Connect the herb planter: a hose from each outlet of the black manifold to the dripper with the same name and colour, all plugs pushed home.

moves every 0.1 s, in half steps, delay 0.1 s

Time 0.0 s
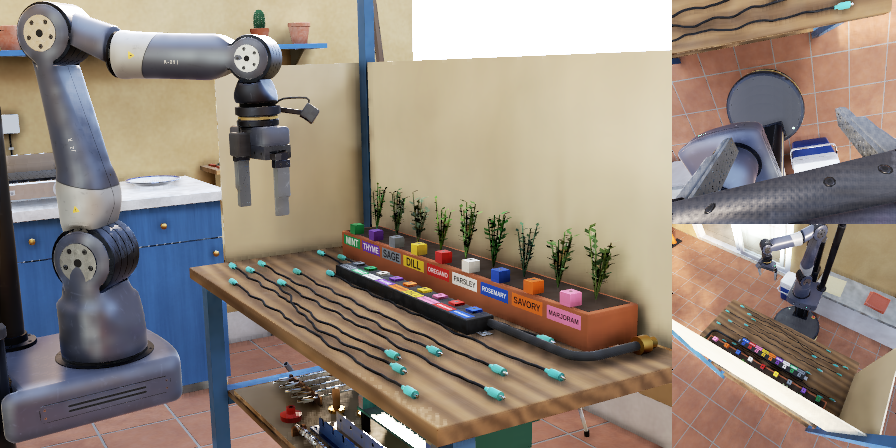C511 R470554578500600501557501418110e389482597

hold
B504503497
B513511491
B524522483
B533530477
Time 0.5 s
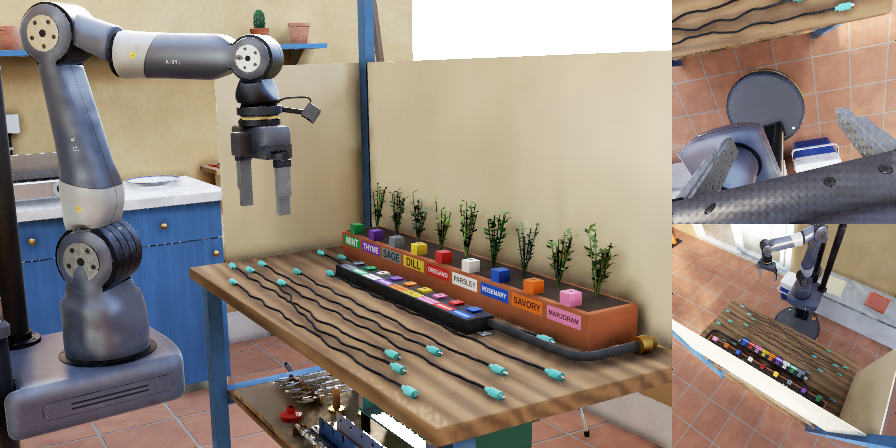C511 R471554582500600501555501416110e391482604

B539534473
B540534473
B536531475
B527523481
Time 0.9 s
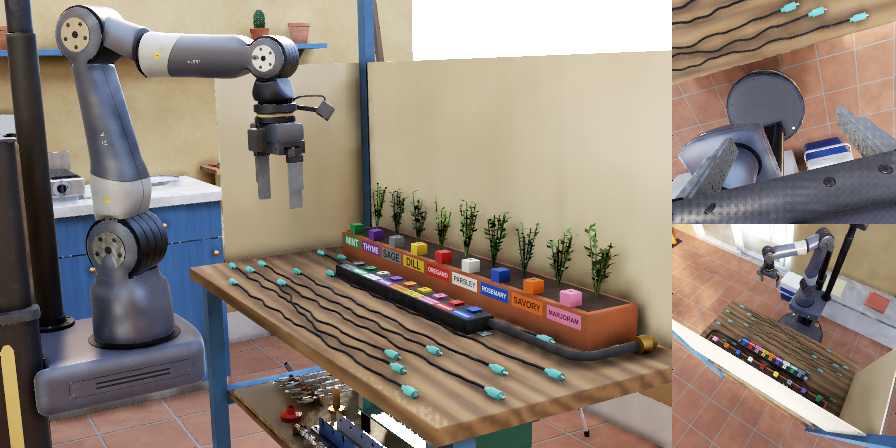C511 R477554598500600500548501412110e398482625

B516514488
hold
hold
hold
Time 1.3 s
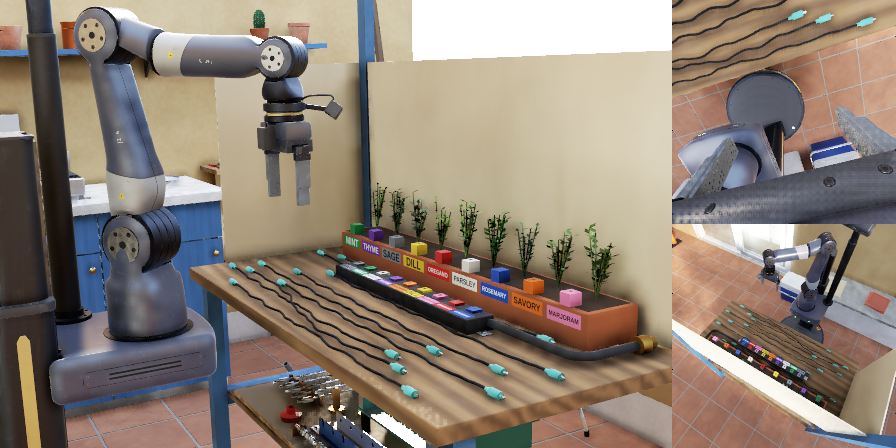C511 R478554600500600501546501411110e400482630

hold
hold
R500488500500496500460
R504478501497490500460
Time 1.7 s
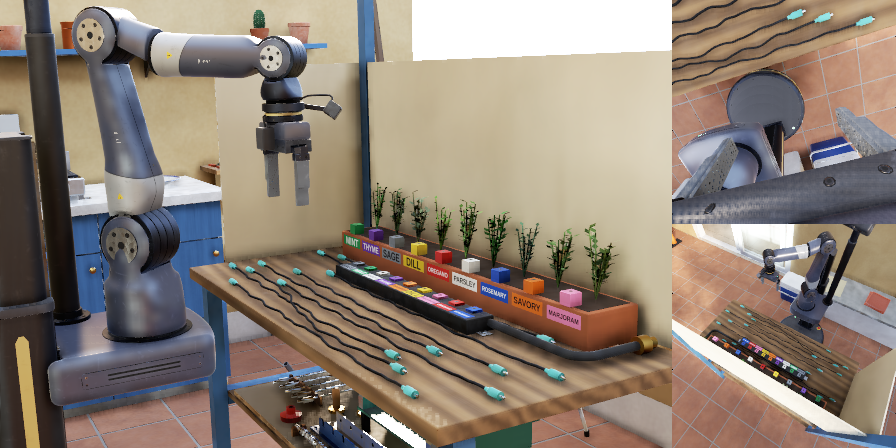C511 R478553600500600501547501412110e400482630

R525482503494484501460
R550496506493478500460
R571518507493472500460
R583534511493466500460
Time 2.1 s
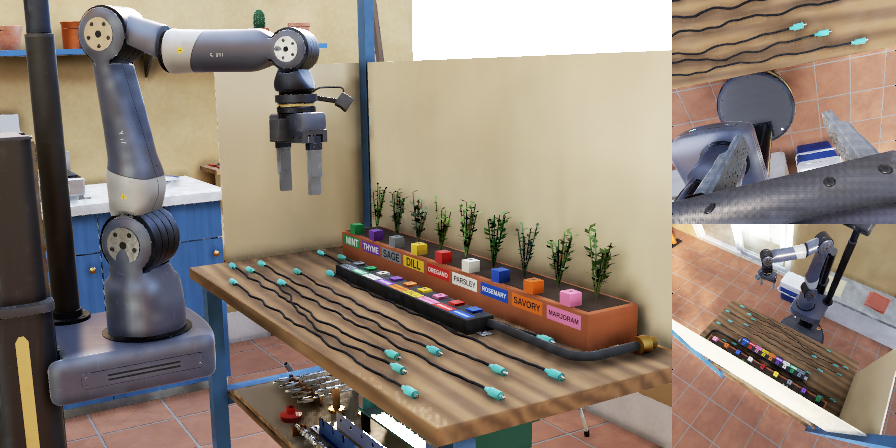C511 R488552602500600496561497421074e407482627

R586542511490466500460
R585544512488466499460
R585546512491466499464
R583546511491466499500
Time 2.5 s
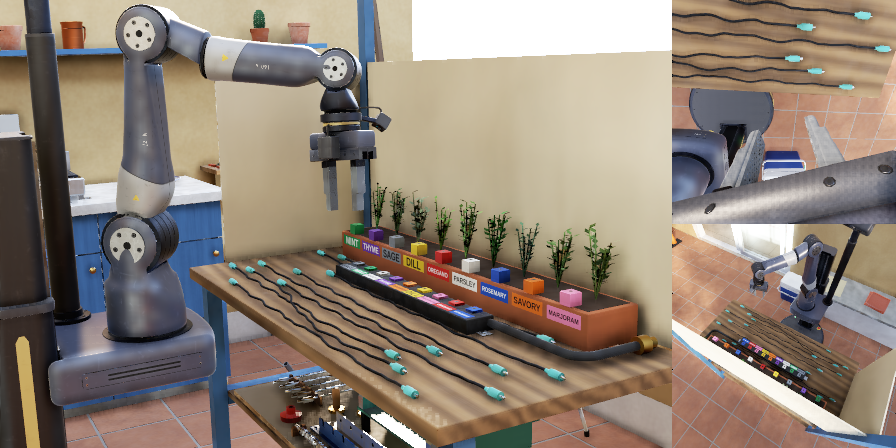C511 R506562605502599489579492440038e424483624

R583546511491464499500
R585546512491464499500
R586546511490466497500
R583546511490466497500
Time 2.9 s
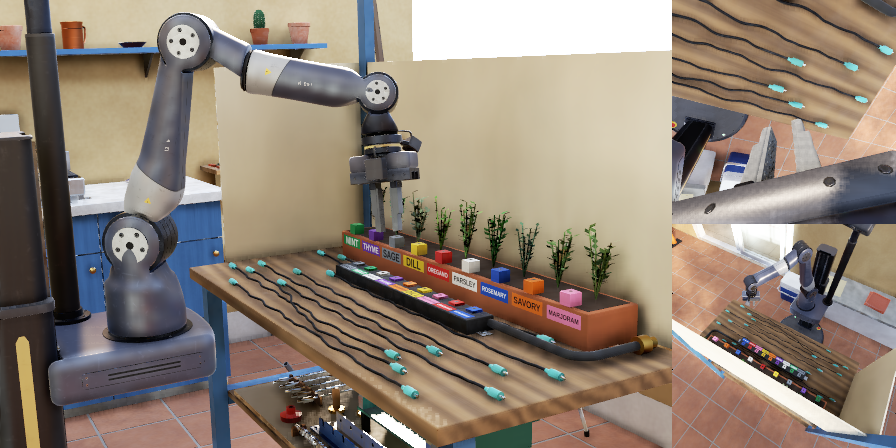C511 R525572607506598482592488464020e442488624

R581544511491466499500
R583544511490466500500
R583544511490466500500
R583544511491466499500
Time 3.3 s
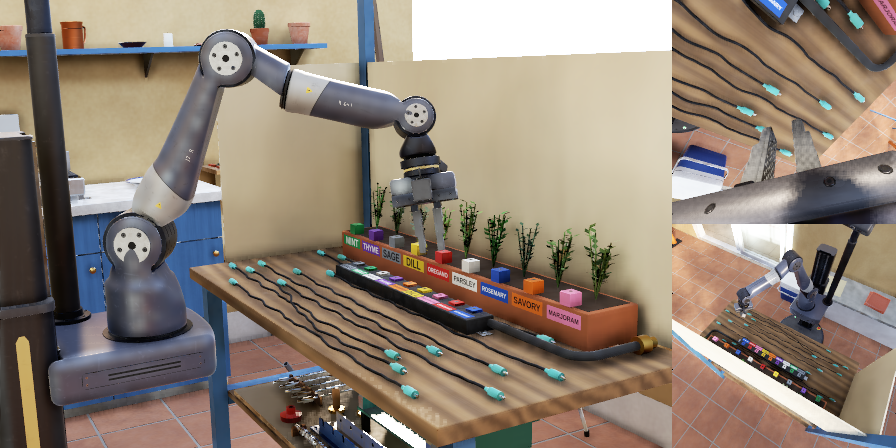C511 R544582610511597477599487490020e458496625

R583544511491466499500
R582544510491466499500
R582544510490466497500
R581546511490466497500
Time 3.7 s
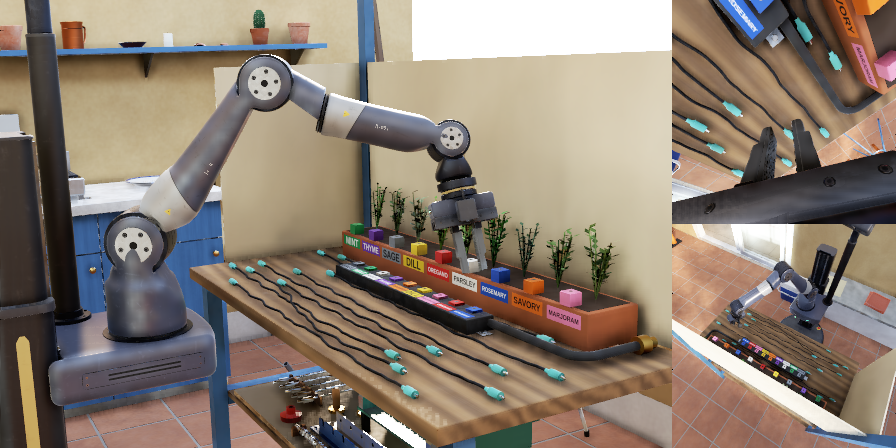C511 R563593613517595474598487517020e473508627

R580546509491466499500
R579548508491466499500
R571550504491468499500
R560548502491472499500
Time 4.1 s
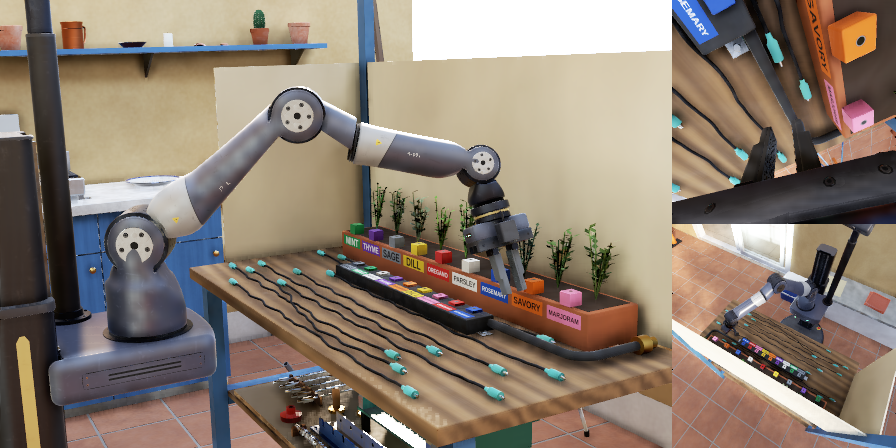C511 R580604615524593473590489542020e485523628

R542538496494478498500
R524530495497486498500
R509518494498494499500
R505512496
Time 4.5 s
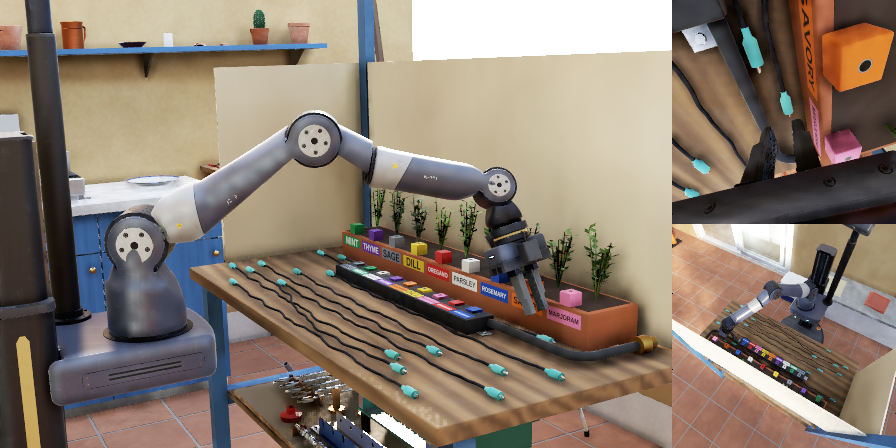C511 R586611614528592473585490552020e490531628

hold
hold
hold
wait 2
R497496498
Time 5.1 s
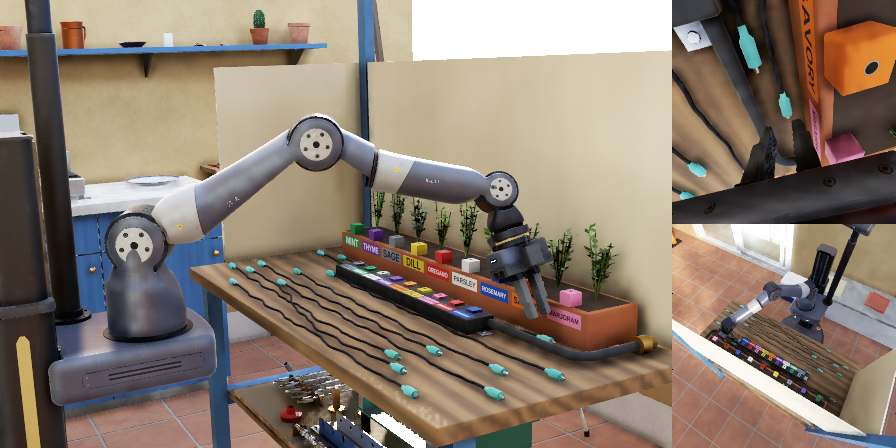C511 R587612614528592473585490552020e490532628

hold
hold
hold
R504512501498504499500
R510526503497510498500
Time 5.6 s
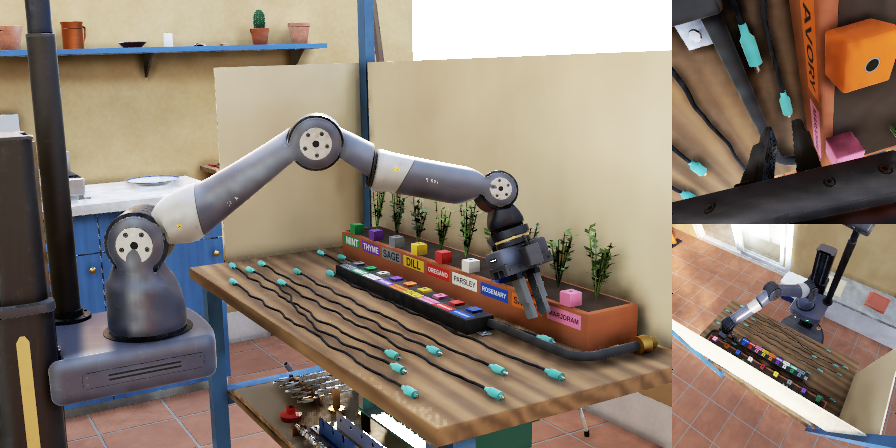C511 R587613613528592472585489551020e490533628

R512534504497512498500
R508530503497510498500
R502528501
R500526500
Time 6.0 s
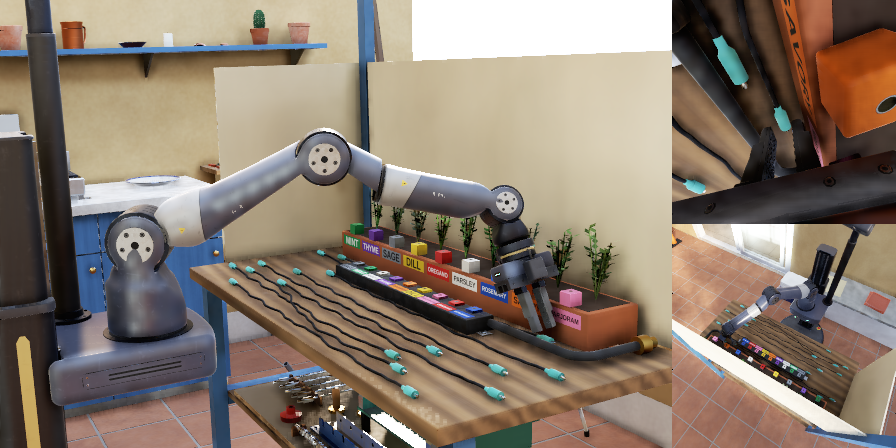C511 R589620614527591468588490545020e493539629

R498522499
R498516499
R498508499
hold
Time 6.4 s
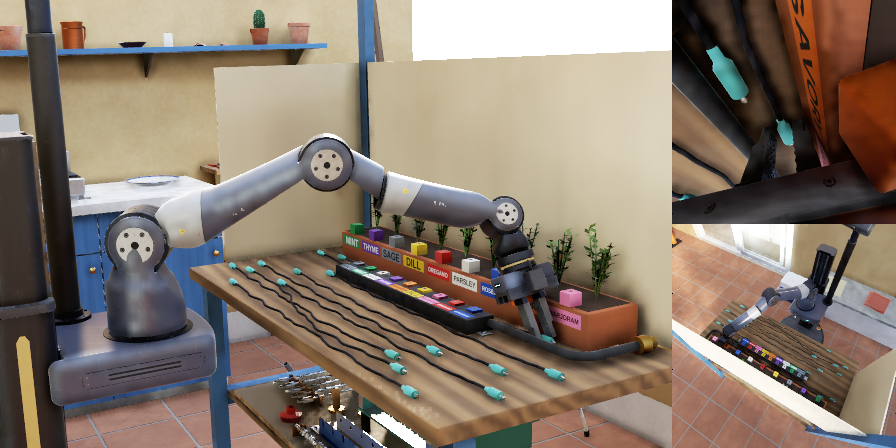C511 R589624614527591468588490546020e494541629

hold
R498504499500500500480
hold
hold
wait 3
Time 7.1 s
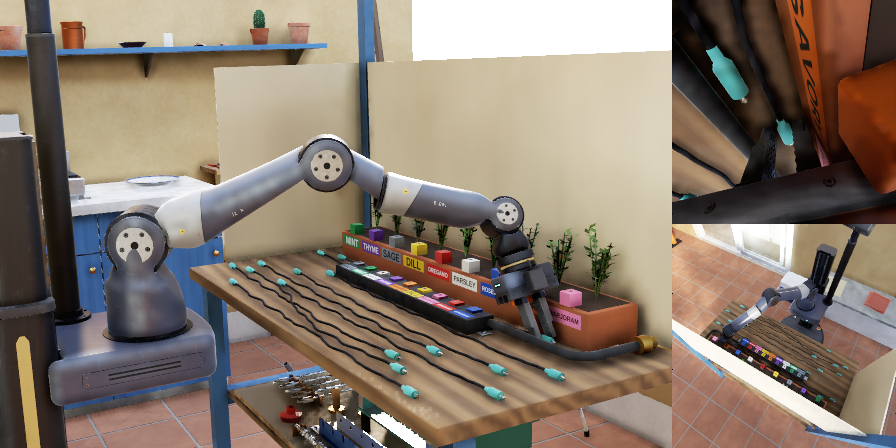C511 R589624614527591468589490545014e494541629

hold
hold
R498500499
R494490498
R487476493503500500500
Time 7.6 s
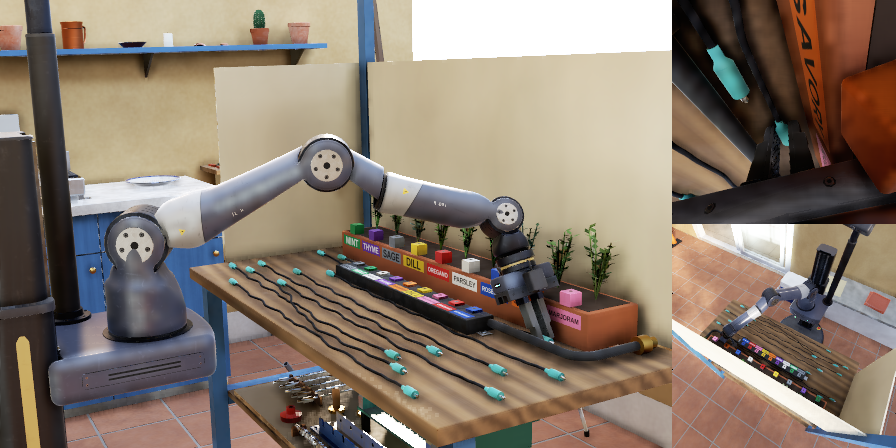C511 R589624614527591468588490546012e494540629

R479456492513498499500
R472442494523494502500
R466432505530492502500
R462430522536490501500
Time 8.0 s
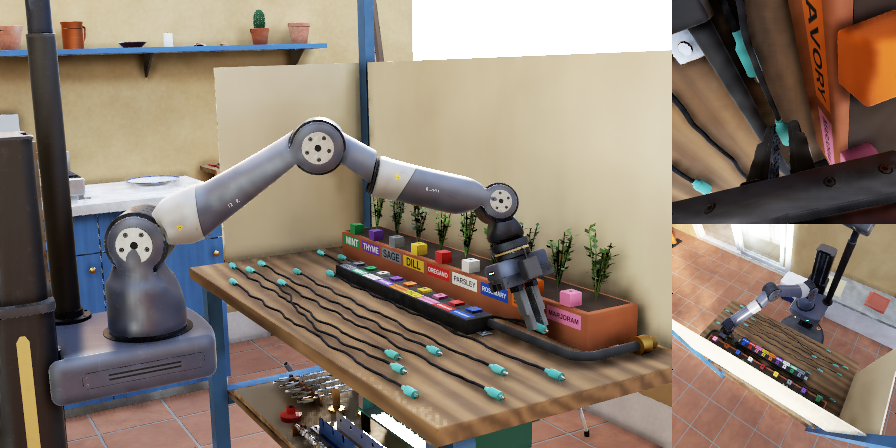C511 R585614613527594480587485547012e488528624

R461434541536492501500
R462442559536492501500
R463450572539494501500
R463456575539496501500
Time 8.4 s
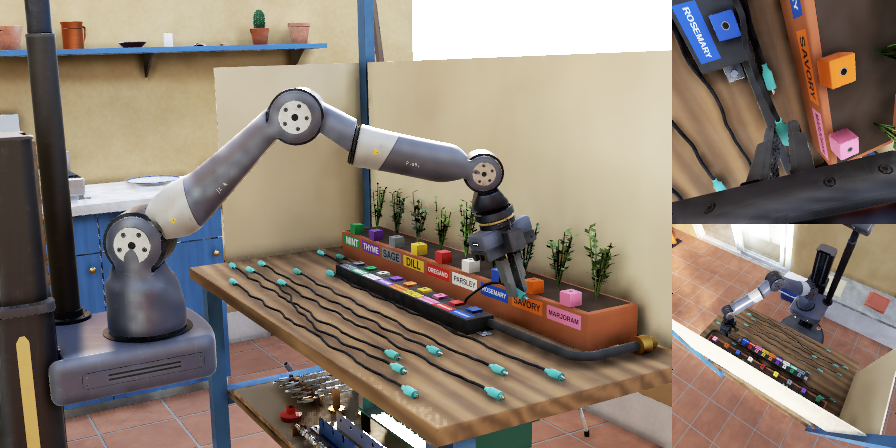C511 R577600623527596508584472546012e479516622

R464460580538496503500
R463462585538498503500
R463464589539500504500
R461464591539502504500
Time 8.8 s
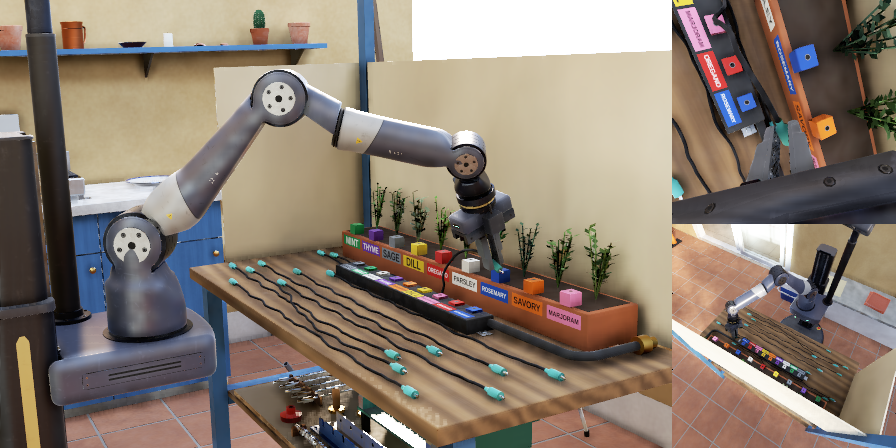C511 R569591641525590536584461537012e474509624

R460468592538504503500
R458470595538504503500
R460472597536506504500
R458472598538510505500
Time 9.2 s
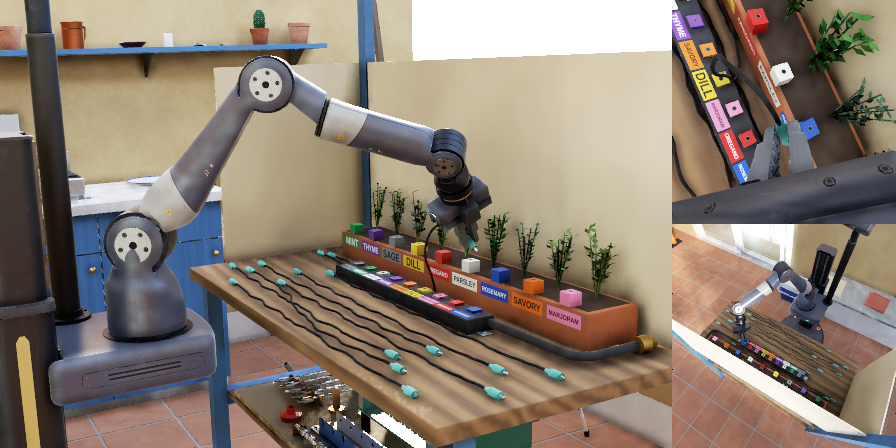C511 R560585662525577559586455523012e468504627

R457474600535512506500
R455476603534514507500
R456478604533514509500
R458480603530516510500
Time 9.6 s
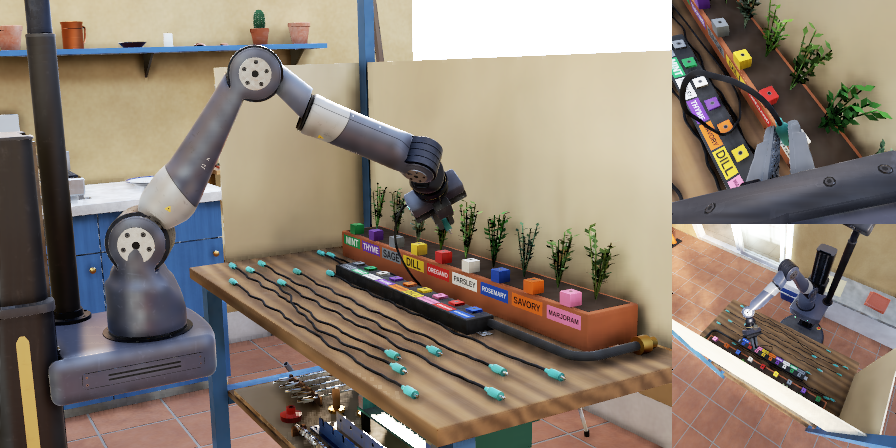C511 R551579684528561574590456502012e462499633

R458484598527518510500
R457488597526518512500
R457490600525520513500
R460492599522520514500
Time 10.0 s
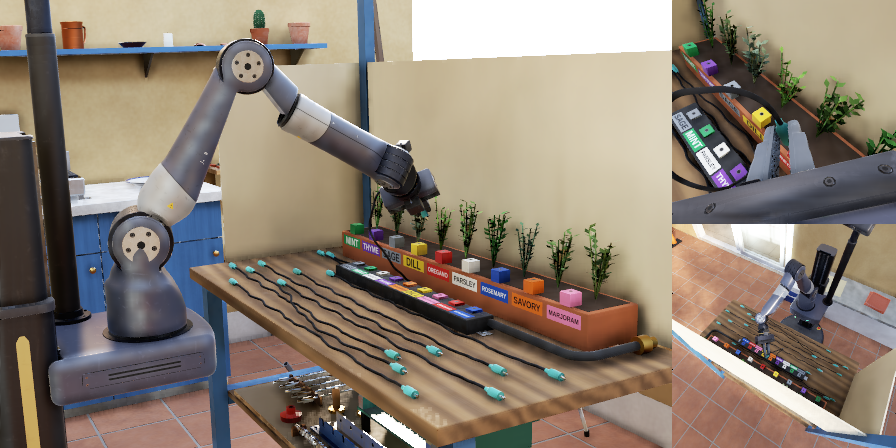C511 R542576707534547581592466481012e457497641

R461498598521520515500
R464506597517522517500
R468520598516522519500
R476530594514522518500
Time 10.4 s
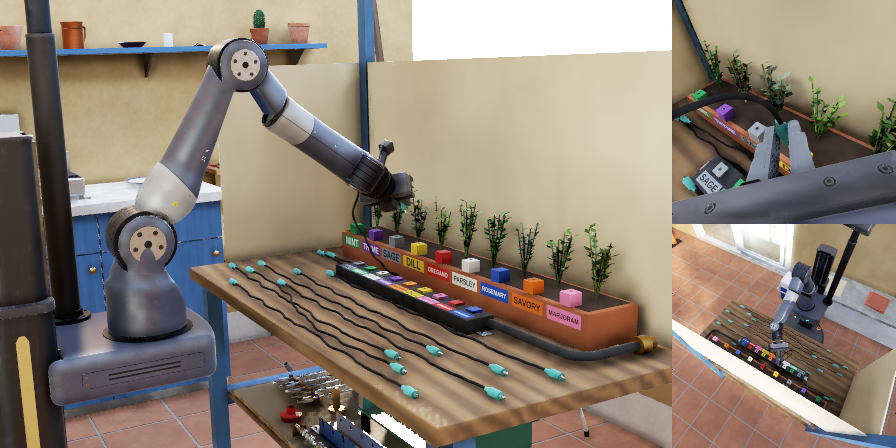C511 R534577729542541581591482462012e453498652

R487542579511520518500
R497548562510518517500
R505542541508514513500
R507530525504508508500
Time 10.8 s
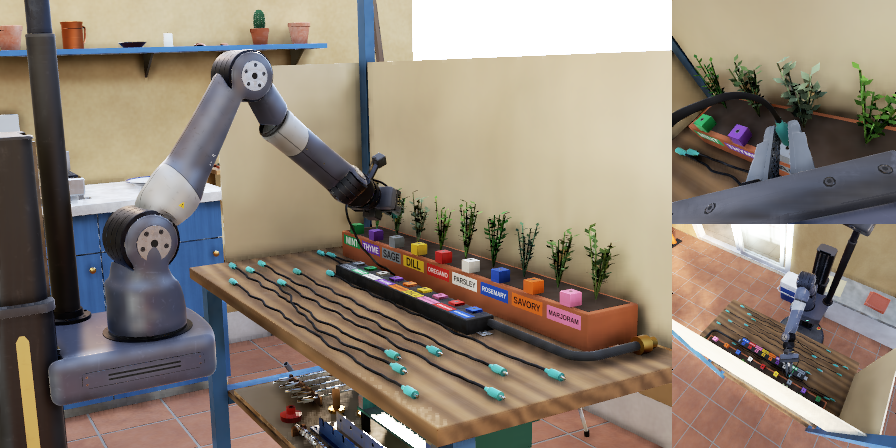C511 R532587745548540578585497448012e456504664

R503518512502504504500
R502510504
R503504500
R501500498
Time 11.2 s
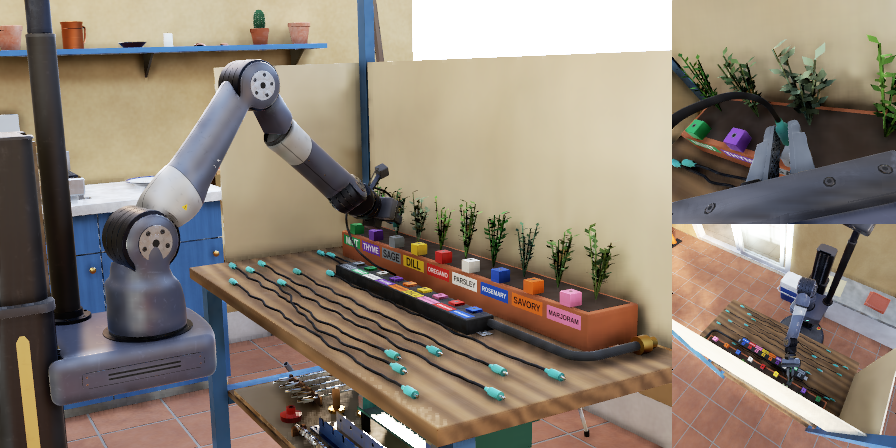C511 R533592748549541577584500446012e458507666

hold
hold
hold
hold
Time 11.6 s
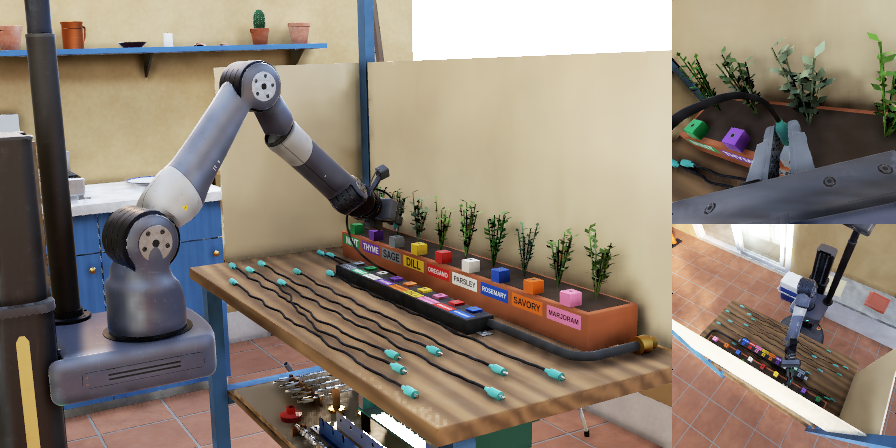C511 R533592748549541577584500446012e458507666

R500496497
R501496496
hold
hold
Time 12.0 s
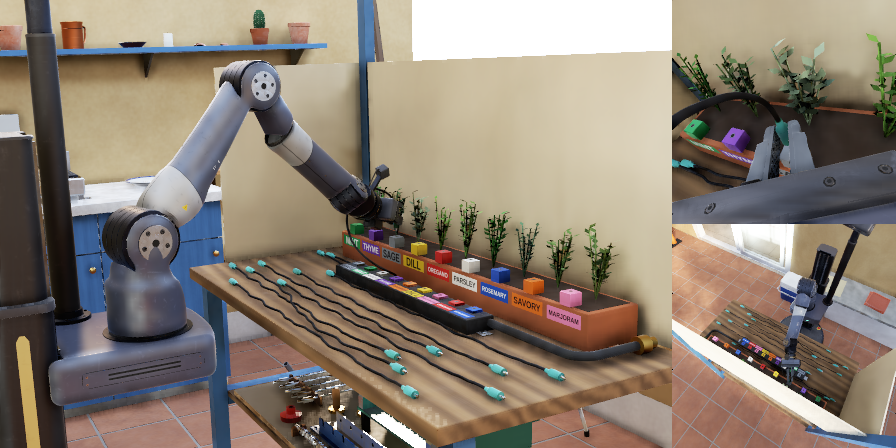C511 R533592748549541577584500446012e458507666

hold
R498506499501500498500
R498514499504500498500
R498516499504500498500
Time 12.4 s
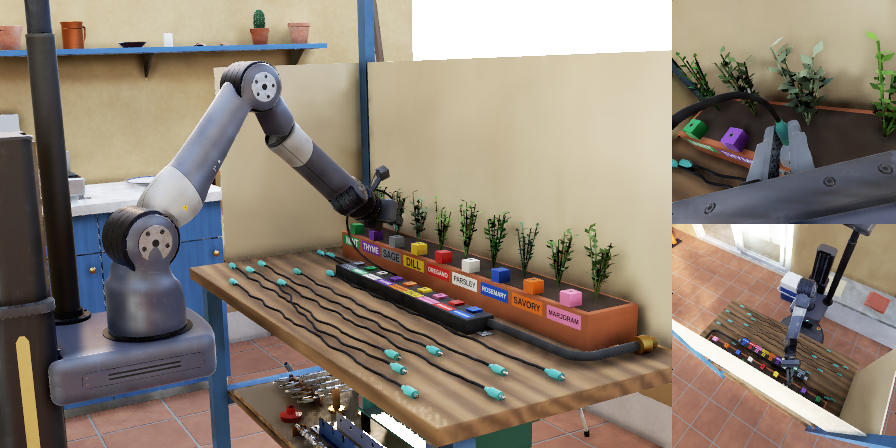C511 R533593748550539577584500446012e459508666

R500514497
R497518498499500502500
R497522498496500502500
R497534498492500504500
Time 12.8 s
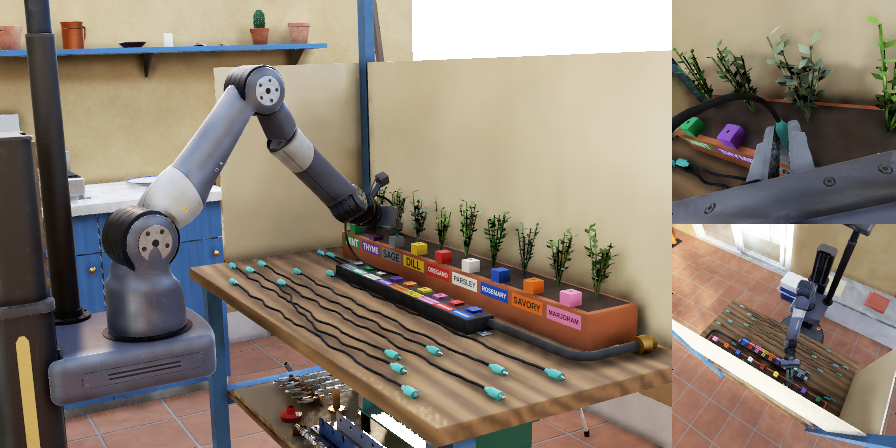C511 R533595748550538578584500446012e460509667

R500544497491500506500
R500546497493500507500
R500552497490502507500
R498548499
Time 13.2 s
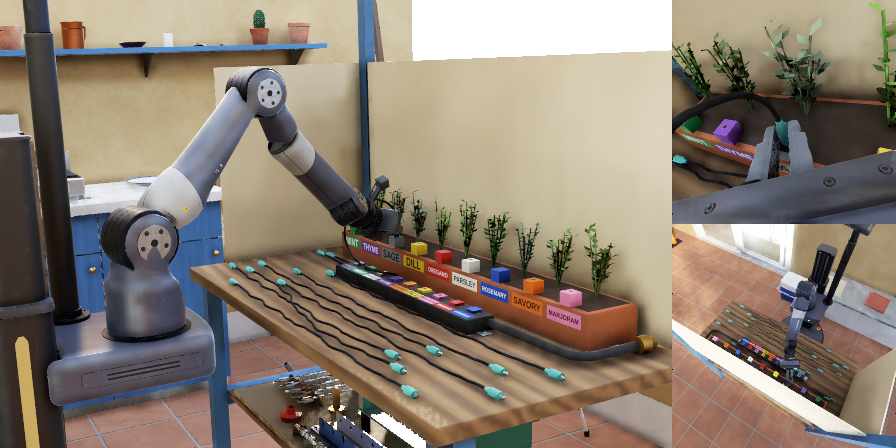C511 R533597748550539577584500446012e461511668

R498544499490500507500
R498528499493500507500
R498512499495500504500
R498504499496500502500
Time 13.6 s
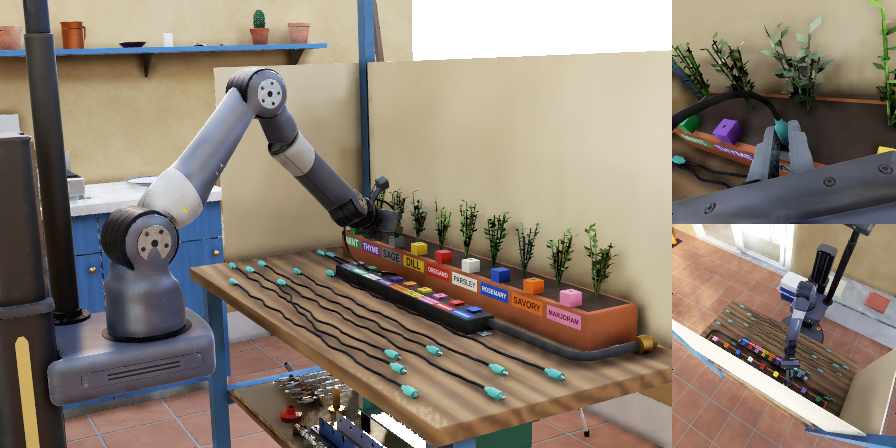C511 R533598748550539577584500446012e461511668

R498496499499500502500
hold
hold
R498496499500500500510
